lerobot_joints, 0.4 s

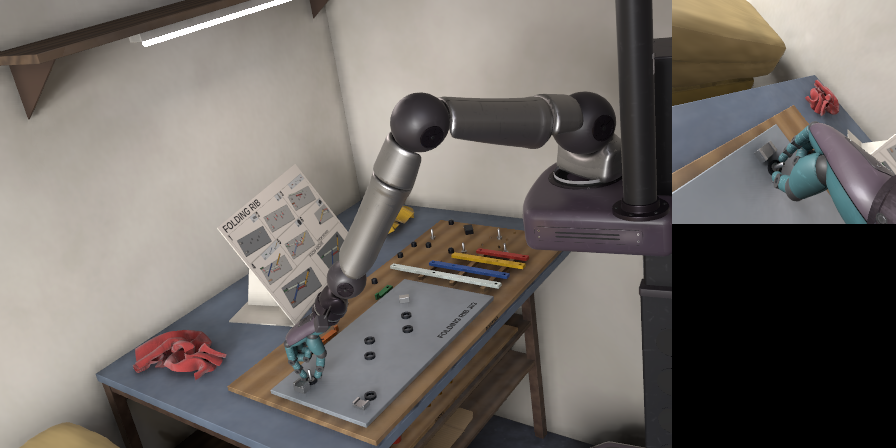R joints -53 74 -21 82 27 -5 13, 557 343 806, 0 0 -100, 98 21 0, 7, tips 15 31 124, 15 62 126, 6 44 74, -10 40 66, -21 39 59. Torso joints 797. Base. Camera -252 1378 1661, 50 -77 -38, -86 -47 -18
{"j1.pos": -52.7, "j2.pos": 73.8, "j3.pos": -21.3, "j4.pos": 81.6, "j5.pos": 26.8, "j6.pos": -4.9, "j7.pos": 12.8, "grip.pos": 7, "thumb_x.pos": 14.9, "thumb_y.pos": 31.1, "thumb_z.pos": 124.1, "index_x.pos": 15.2, "index_y.pos": 62.4, "index_z.pos": 126.0, "middle_x.pos": 6.3, "middle_y.pos": 44.0, "middle_z.pos": 73.6, "ring_x.pos": -9.8, "ring_y.pos": 40.0, "ring_z.pos": 65.6, "little_x.pos": -21.0, "little_y.pos": 39.0, "little_z.pos": 59.1, "t1.pos": 796.8, "forward.pos": 0.0, "left.pos": 0.0, "turn_left.pos": 0.0}

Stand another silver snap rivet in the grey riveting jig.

{"j1.pos": -51.5, "j2.pos": 70.2, "j3.pos": -20.7, "j4.pos": 84.3, "j5.pos": 25.5, "j6.pos": -4.6, "j7.pos": 11.8, "grip.pos": 8, "thumb_x.pos": 14.9, "thumb_y.pos": 31.0, "thumb_z.pos": 123.9, "index_x.pos": 14.7, "index_y.pos": 62.6, "index_z.pos": 126.0, "middle_x.pos": 6.3, "middle_y.pos": 44.1, "middle_z.pos": 74.5, "ring_x.pos": -9.9, "ring_y.pos": 40.2, "ring_z.pos": 65.1, "little_x.pos": -21.4, "little_y.pos": 39.0, "little_z.pos": 58.7, "t1.pos": 796.9, "forward.pos": -0.1, "left.pos": 0.1, "turn_left.pos": 0.0}
